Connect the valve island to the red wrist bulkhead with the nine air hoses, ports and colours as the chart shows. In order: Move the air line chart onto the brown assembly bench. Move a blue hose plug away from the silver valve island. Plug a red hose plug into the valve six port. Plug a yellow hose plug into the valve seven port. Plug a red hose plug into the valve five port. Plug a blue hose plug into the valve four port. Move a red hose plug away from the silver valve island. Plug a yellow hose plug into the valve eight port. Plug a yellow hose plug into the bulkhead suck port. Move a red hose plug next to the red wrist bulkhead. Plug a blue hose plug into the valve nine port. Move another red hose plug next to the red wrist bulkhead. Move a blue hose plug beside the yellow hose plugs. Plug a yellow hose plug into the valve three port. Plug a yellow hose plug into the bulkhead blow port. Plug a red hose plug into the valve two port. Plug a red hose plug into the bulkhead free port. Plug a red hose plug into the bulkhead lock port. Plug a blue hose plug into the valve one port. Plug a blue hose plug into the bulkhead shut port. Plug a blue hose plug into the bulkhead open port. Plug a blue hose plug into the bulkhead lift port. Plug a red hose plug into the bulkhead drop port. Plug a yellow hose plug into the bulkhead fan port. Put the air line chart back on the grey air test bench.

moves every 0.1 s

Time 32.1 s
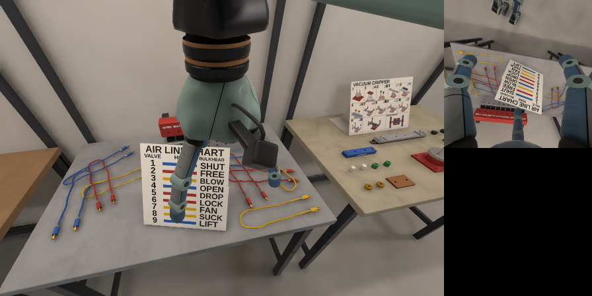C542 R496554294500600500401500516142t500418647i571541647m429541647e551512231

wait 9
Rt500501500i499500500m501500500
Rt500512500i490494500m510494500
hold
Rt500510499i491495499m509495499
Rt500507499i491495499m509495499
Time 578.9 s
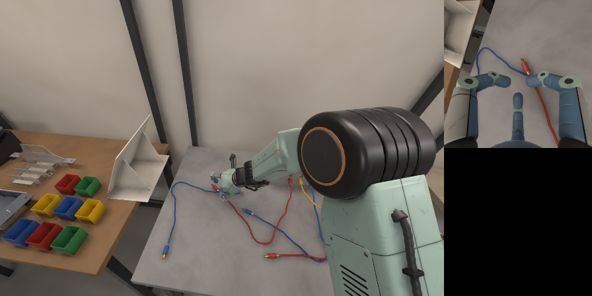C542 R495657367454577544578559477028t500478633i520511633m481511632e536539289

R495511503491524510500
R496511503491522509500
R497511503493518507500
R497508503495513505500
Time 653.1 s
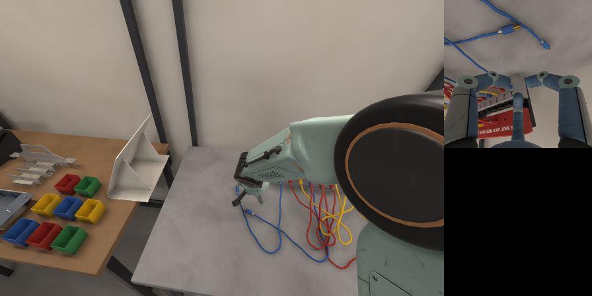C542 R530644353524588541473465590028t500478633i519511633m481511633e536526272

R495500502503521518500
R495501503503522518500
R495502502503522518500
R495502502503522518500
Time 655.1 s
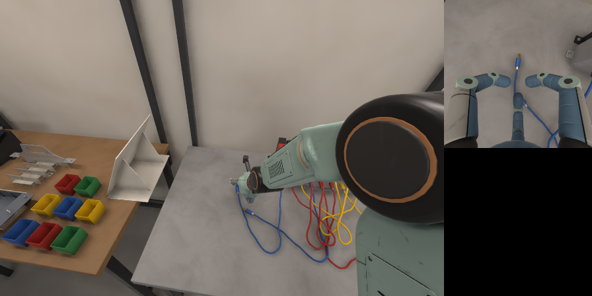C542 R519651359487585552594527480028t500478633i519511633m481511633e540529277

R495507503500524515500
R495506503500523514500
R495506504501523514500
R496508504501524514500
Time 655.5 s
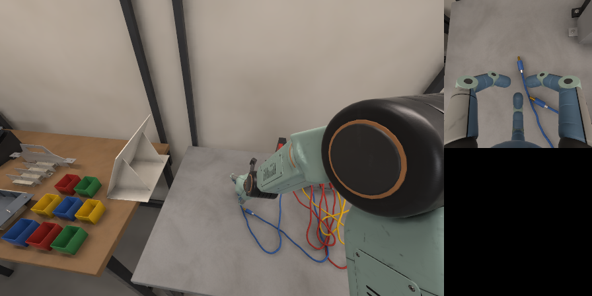C542 R517654361488581557569548446028t500478633i519511633m481511633e537531280

R496509504500524514500
R496509504501524514500
R497510504501524514500
R499511504501524513500
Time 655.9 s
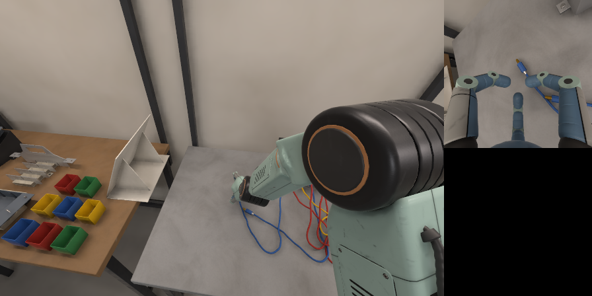C542 R516658363493578562532560427028t500478633i519511633m481511633e534534283

R499512504501522511500
R499510504501519509500
R500508503501514507500
R500504502501507504500
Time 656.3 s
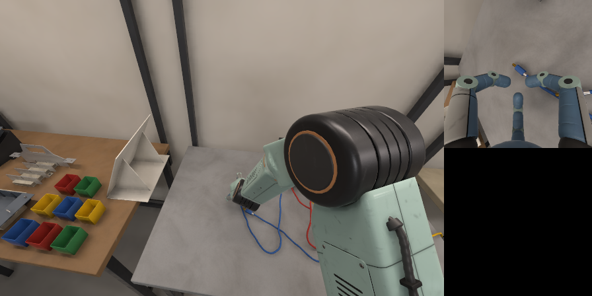C542 R516663365500577564501564423028t500478633i519511633m481511633e531538287

hold
hold
R500501501500492495500
R500502502500485491500
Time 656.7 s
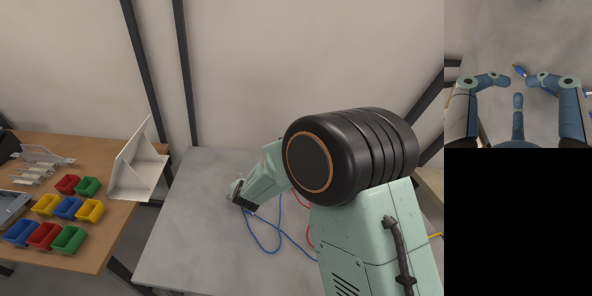C542 R516663365500577564505564423028t500478633i519511633m481511633e531539287

R501502502500481489500
R501501502500479487500
R500501502500478487500
R500501502500478487500
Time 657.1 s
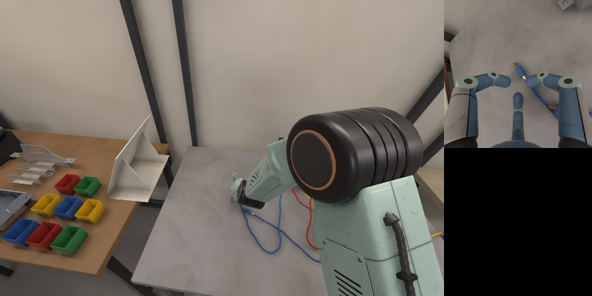C542 R515664366494578563540560430028t500478633i519511633m481511633e533539288

R501501502500479487500
R500501502501479487500
R500501503501478487500
R500501502501478487500
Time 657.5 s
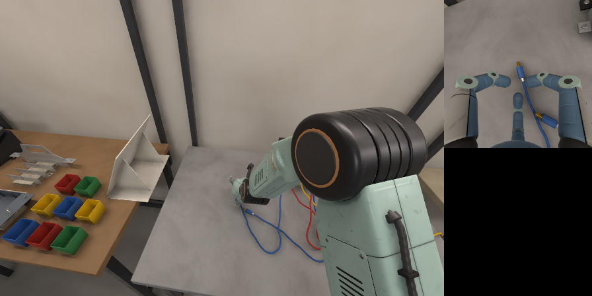C542 R516664367490579561572548449028t500478633i519511633m481511633e535539289

R500501502501479487500
R500501502501479488500
R500501501501479488500
R500501502502479487500
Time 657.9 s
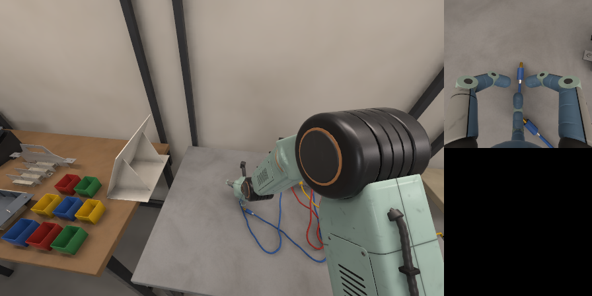C542 R516665368486580558590535473028t500478633i519511633m481511633e536540290

R500501502502478486500
R500501501502478487500
R500501501502479487500
R500501502502479487500
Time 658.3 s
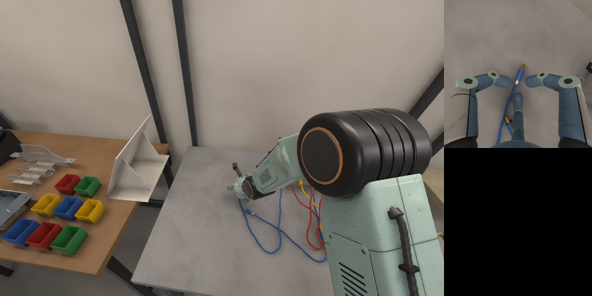C542 R516665368484582555599513510028t500478633i519511633m481511633e537540290

R500500502503478487500
R500501501503479487500
R499501501502479487500
R499501501502479487500
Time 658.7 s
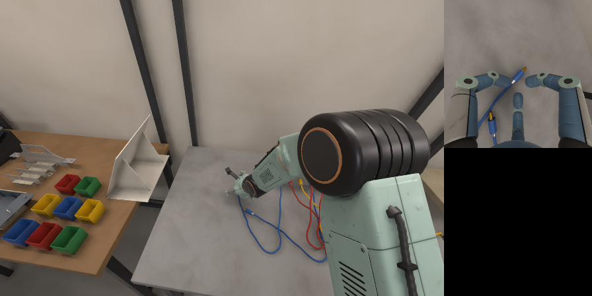C542 R516666369483584552590492542028t500478633i519511633m481511633e537541291

R500501501503479487500
R500501501503479487500
R500501501503479487500
R499501501503479486500
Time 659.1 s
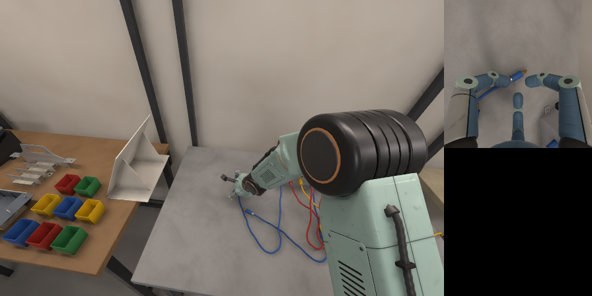C542 R516666369483585550569474568028t500478633i519511633m481511633e537541291

R499500501503478486500
R500500501503479487500
R500501501503479487500
R500501501502479486500
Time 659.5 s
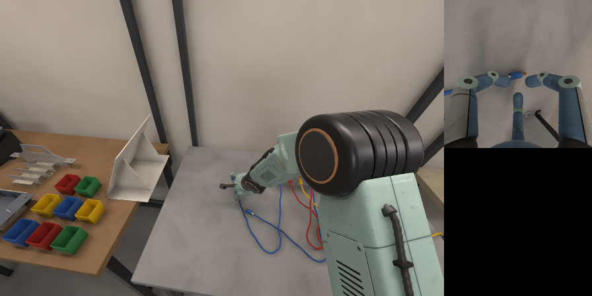C542 R516667370485586548536459584028t500478633i519511633m481511633e537541292

R500501501502479486500
R500501501503479487500
R499501501503480487500
R499501501503479486500
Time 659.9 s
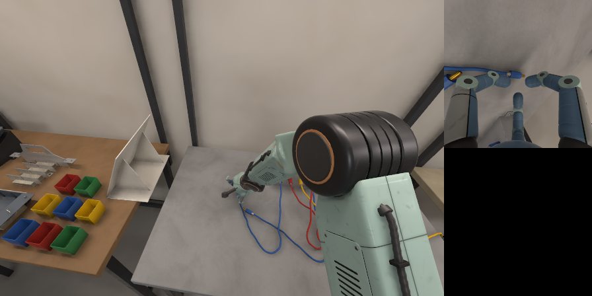C542 R516667370487587547498452588028t500478633i519511633m481511633e536542292

R500501501503479486500
R500501501503479486500
R500501501503479486500
R499501501502479486500
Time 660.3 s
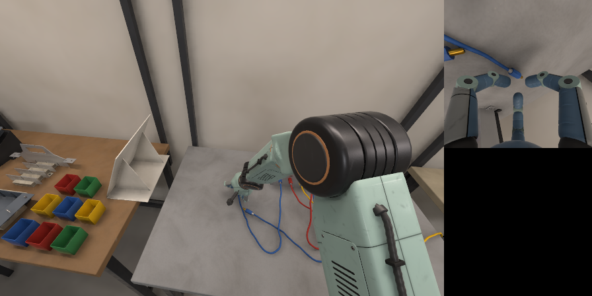C542 R516667371491588547460453579028t500478633i519511633m481511633e535542292

R499501501502480486500
R500501501502480486500
R500501501503479486500
R500501501503479486500
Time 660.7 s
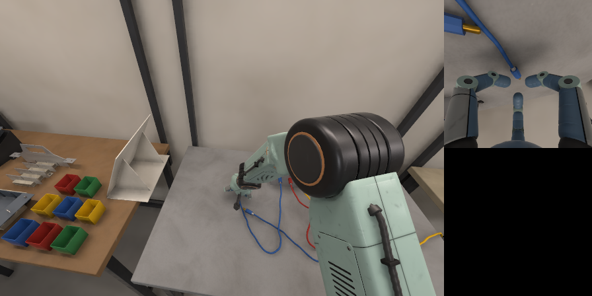C542 R516668371495588548428463560028t500478633i519511633m481511633e533543292

R500501501502479486500
R499501501502480486500
R499501501502480486500
R500501501502479486500
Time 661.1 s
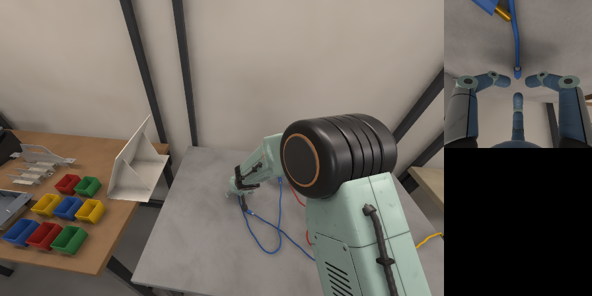C542 R516668372498587549409478536028t500478633i519511633m481511633e532544293

R500501501502479486500
R500501500502480486500
R500501500503480486500
R500502501502479486500
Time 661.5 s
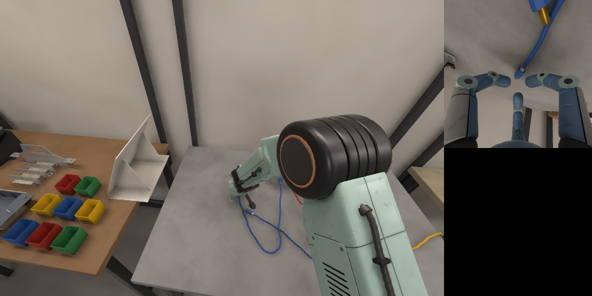C542 R516669372501586551400498504028t500478633i519511633m481511633e531544293

R500502501502479486500
R500501501502480486500
R499501500502480486500
R499502500502480486500
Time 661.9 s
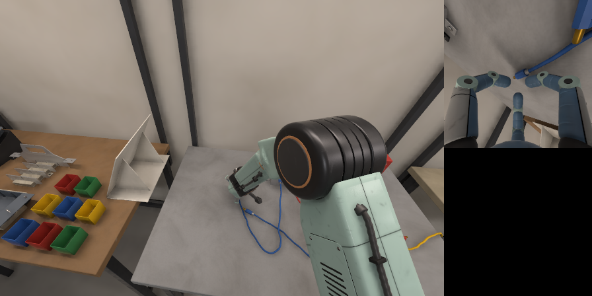C542 R516669373503584554408523469028t500478633i519511633m481511633e530545293

R500502501502480485500
R500502501502479485500
R500502501502479486500
R501502501502480486500
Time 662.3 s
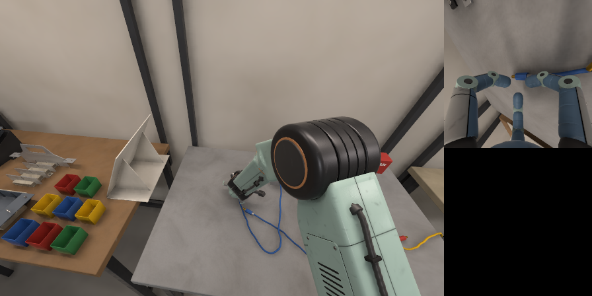C542 R516670373503582557429542444028t500478633i519511633m481511633e529546294

R501502501503480485500
R500502500503479485500
R500502500502479486500
R501502501502480486500
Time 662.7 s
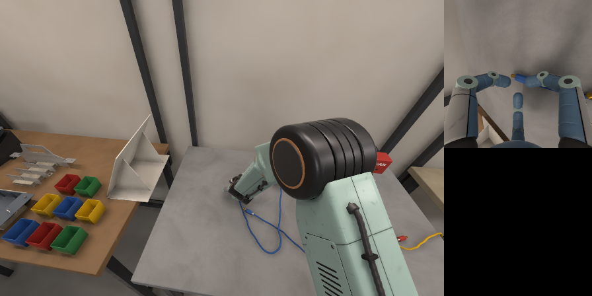C542 R516671373503579561457556429028t500478633i519511633m481511633e529546294

R500503501502480486500
R500504500502481486500
R500507501502485489500
R500510502501490494500
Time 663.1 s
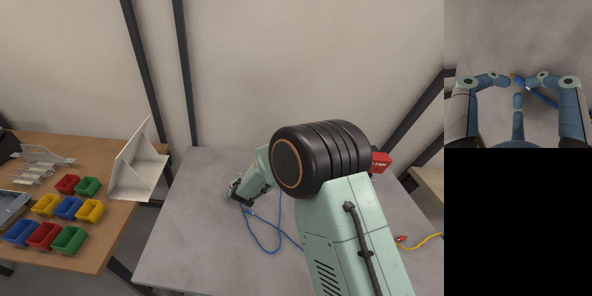C542 R516673374501577564495564423028t500478633i519511633m481511633e529548296

R500511502501496497500
R500509501
R499505500500500500500
hold
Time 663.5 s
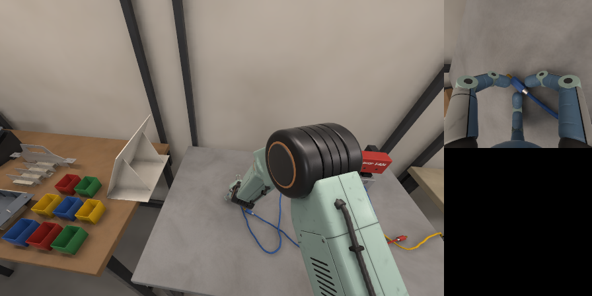C542 R516676375501577564500564423027t500478633i519509632m482509632e529551298

R500503501i500502500
Ri500503501m499503502
Rm499504502
Ri500504501
Rt500506500i495500501m504501501
R500503502m504499501
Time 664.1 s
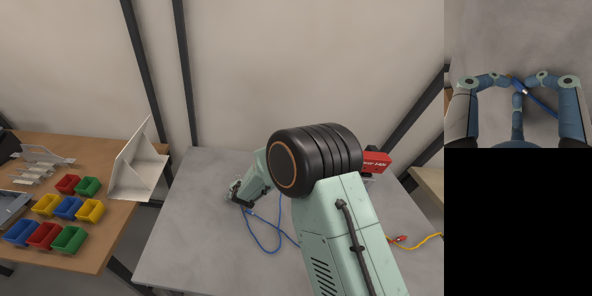C542 R516676375501577564500564423024t500481633i518509633m482509633e529550298

Ri495499500m505499500
R500504502t500501499i497500499m503500499
R500506502t500506496i491496494m509497494
R499506501t500509494i487494491m513494491
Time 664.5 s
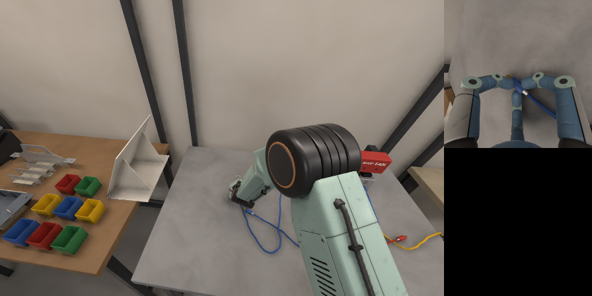C542 R516676375501577564500564423015t500485631i514506631m486506631e529551298

Ri488495493
R500502501i487495492
R500499501t500505498
R500495501t500503500i488497492m512496492
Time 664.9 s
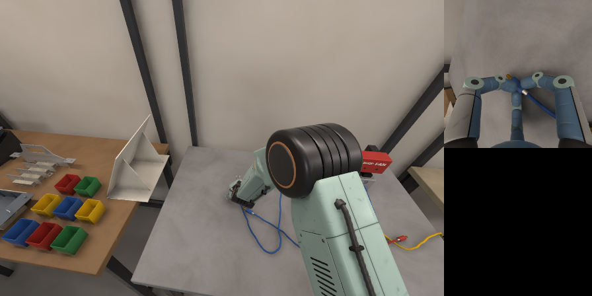C542 R516676375501577564500564423011t500489628i514505632m486505632e529551297

R500490501t500500502i489497493m511497493
R500486500t500498503i490499494m510498494
R500486500t500497503i491500495m508499495
R499491500t500497503i493501496m507500496
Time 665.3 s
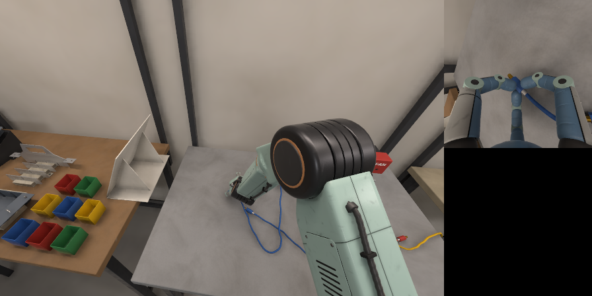C542 R516670375501577564500564423013t500488630i514506632m486505632e530547295

Rt500497503i494501497m506501497
R500500500i495501497
Rt500500499i497500498m504500498
Rm503500499
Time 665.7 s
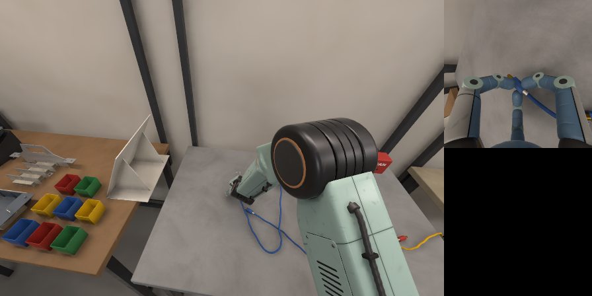C542 R516670375501577564500564423014t500486632i514507632m486507632e530546294

Rt500500499i497500499
Rt500500499i496499498m504499498
Rt500501499i495499497m505498497
R501500500500503502500t500505497i491496494m509496494
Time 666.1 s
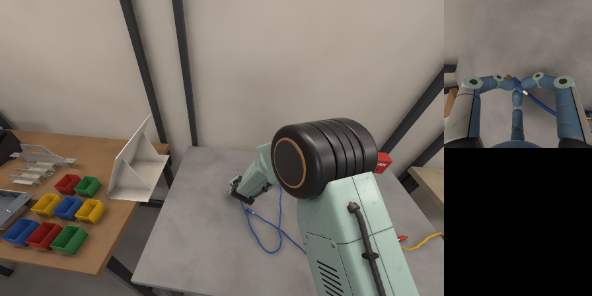C542 R516670375501577564499564423014t500486630i514506631m486507632e530546294

R503501499499508505500t500508495i486494490m514493490
R505502497499514508500m515494489
R507502496499519511500t500504498
R508503495498523513500t500502500m514494490
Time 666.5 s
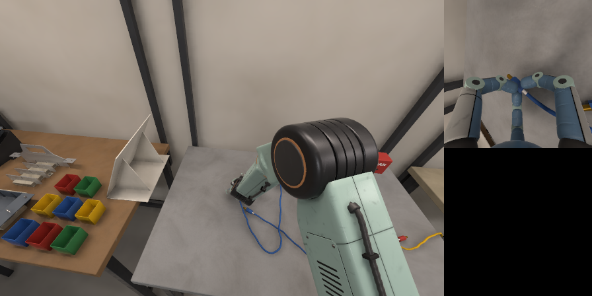C542 R518671374505578562472561426010t500491627i514505632m486506632e530546294

R508504495498524514500t500501502m514495490
R508504495498524514500t500500502i486496490
R508504494498525513500m513496490
R506504493499525513500t500500501i487498492m512496492
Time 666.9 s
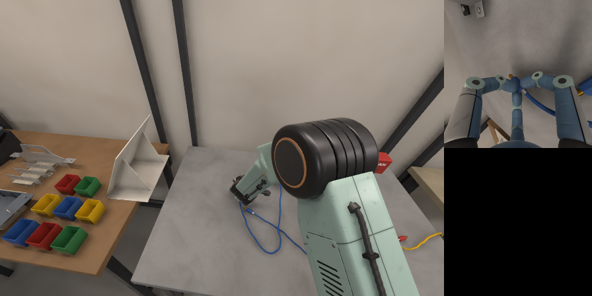C542 R522672371511581558434549443011t500490628i514505632m486506632e530546294

R505504493499524513500t500500501i488499492m511497492
R506504493499524513500t500499502i488499493m511497493
R506504493499525513500i488500493m510498493
R505504492499525513500t500499501
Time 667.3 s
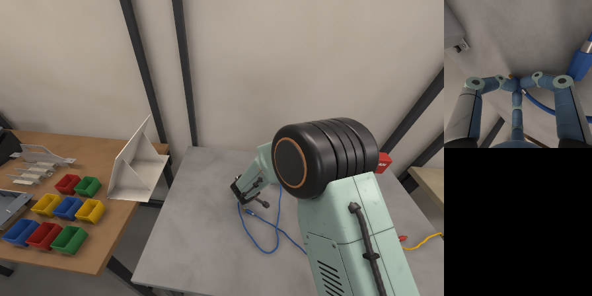C542 R524674368515584552410533472011t500489630i514505632m486507632e530546294

R503505492499525513500t500499501i489501494
R502505491499524512500m510497493
R502505491500525512500i491503495
R501506491500525512500m510495493
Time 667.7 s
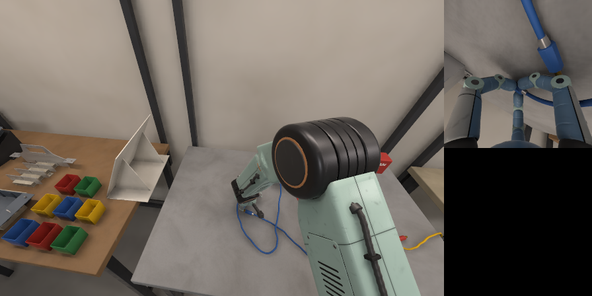C542 R526675364517587546401514509012t500488630i511502630m485510632e530546294

R501507491500525512500i492505496
R500507491500526512500t500501499i493507497m511492492
R499507492500526512500t500502499i494508499m512490491
R498507492500525512500i495509500m513489490
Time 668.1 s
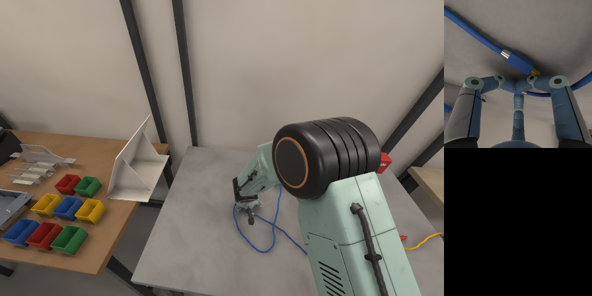C542 R526677360517590541409498542011t500488630i508500627m483512633e530546294

R498507492499525511500t500503499i495510501m514488489
R497507492499525511500t500503498m515487488
R496507492500525510500t500503497
R496507492500526510500i496510501m514486488
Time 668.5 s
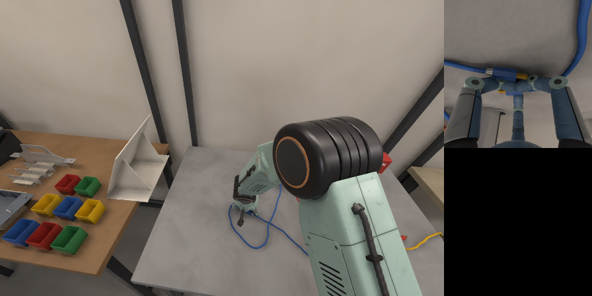C542 R525678357515593534433484573010t500489630i507501627m482511633e530545294

R495507493500526511500t500502498i497509502
R494507493499525511500t500502499i496500499m515490491
R493508493499526511500t500502499i495500498m516490490
R492509494500526511500
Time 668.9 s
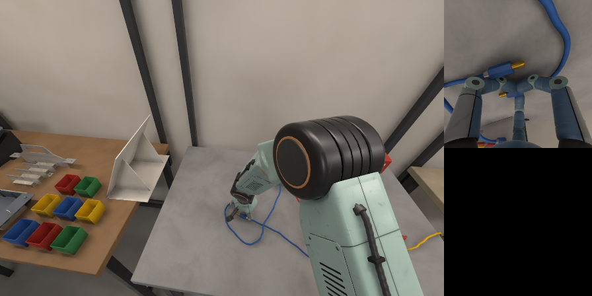C542 R522678354512595528470476592010t500491627i508501627m483513633e530545293

R491509495501526511500
R490509496501525512500t500501501i495501499m514487491
R489509498501525512500
R486506503502524513500
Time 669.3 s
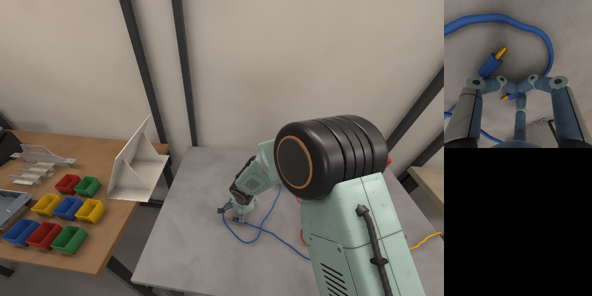C542 R518678351505597525517474595009t500492627i508501627m485515632e530544293

R480502509504520514500t500500501i496501499
R473494518508512515500
R467484526512502515500m511487492
R465474528515496515500t500503498i495504498m509489493
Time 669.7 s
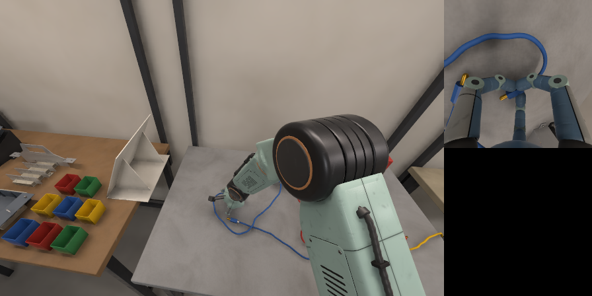C542 R507675358491593535536470588010t500489630i509499628m487513632e530544292

R465468526515495515500t500503498i496505499m508490494
R467467524514496515500t500502498m507490494
R471469520512498515500i497506500m507490495
R479475516508506516500
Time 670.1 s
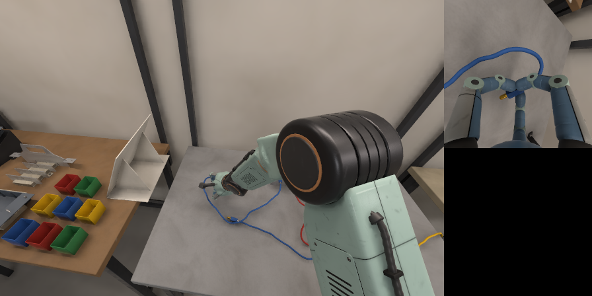C542 R491659370468578554542461582011t500489630i510499628m486513633e529541289

R491486510500515516500m507491495
R500495506495520516500
R503497505494522516500
R504498504493522515500
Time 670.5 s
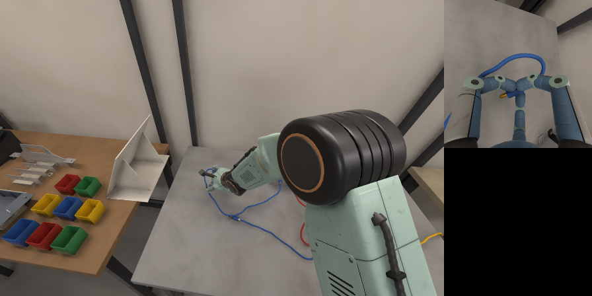C542 R491656373468574559572479566011t500489630i510499628m486513633e530540289

R504499504493522515500
R505499504493523516500t500503499i495503499m510489493
R505499504493523516500
R505499504493523515500
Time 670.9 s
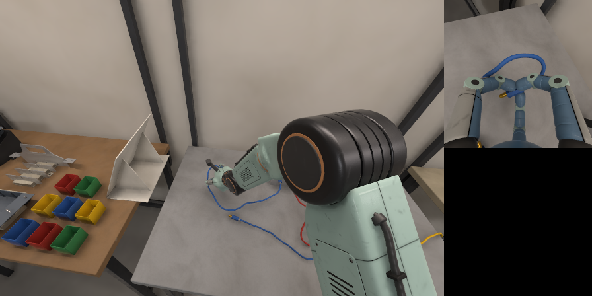C542 R493656375471573562593506537011t500489630i510499628m486513633e530540289

R505499503494522515500t500504498m510489493
R505499503494522515500t500503499i495504500m509490494
R506499503494522516500i496504500
R506500503494522516500t500502499m508490494
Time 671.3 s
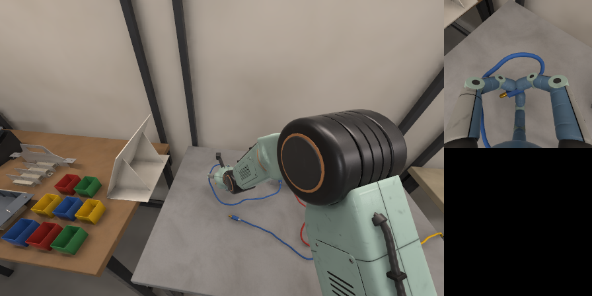C542 R496655376475572565595531502011t500489631i510499629m486513634e530540288

R507500502494522515500i497505501m507491496
R507500502494523515500t500501500i499506502m506492497
R507500502494523516500m505492497
R507501502494522516500t500501500i499506502
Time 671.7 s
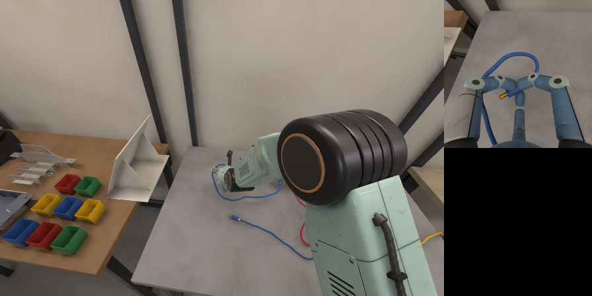C542 R499655377480573566580551468011t500488632i510502630m486512635e530540288

R507501501495522515500i499505501m505493496
R507501501495523515500t500501499i501502501
R507501501495523515500i501501501m503494497
R508501500496523516500t500502499
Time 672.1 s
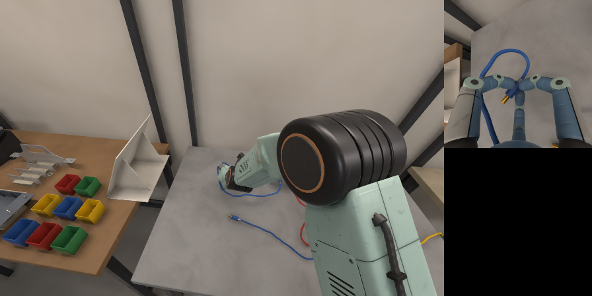C542 R502656378486573566549563440012t500486633i510505632m488511634e530540288

R509501500496523515500i501501501m502495498
R510501499496523514500
R511501499496524514500
R511492500498521511500
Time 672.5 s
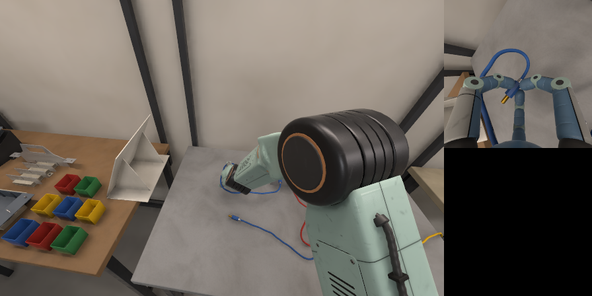C542 R507656377493575566510567426012t500485634i510506632m488511634e530540288

R510475502502517505500
R507460501504510498500
R504451499504502493500
R503446498505497489500
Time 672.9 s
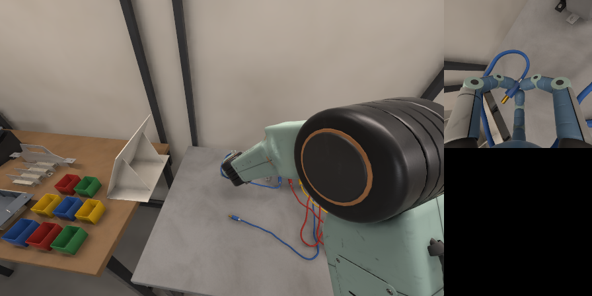C542 R510641378502571570503570429013t500485634i510506632m488511634e531532280

R503443497506494487500
R509446495506495486500
R518451493506498486500
R528460489504500487500
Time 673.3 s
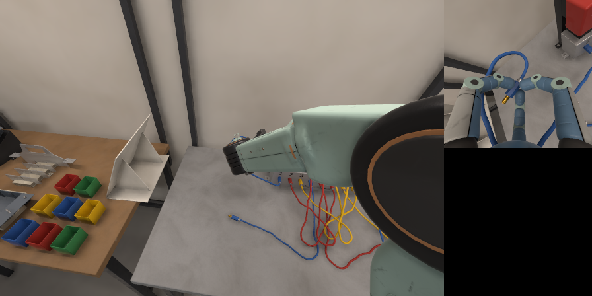C542 R516615376511562578524574437012t500485634i510506632m488511634e535523267

R537472482502503488500
R544483476500506488500
R548492474498507488500
R549499477497508490500
